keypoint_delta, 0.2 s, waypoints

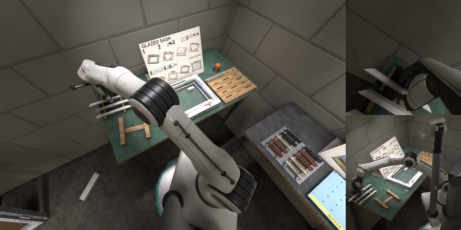R -409 664 499, 6 98 -16, -39 17 90, 31, tips 21 40 177, 34 92 178, 9 93 177, -14 57 94, -30 56 85. Base. Camera 698, 0 87 48, 100 0 0

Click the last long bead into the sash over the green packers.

R501499501490505522510496476t500508500i500491500m500493500r500500499l500500500 B500500500
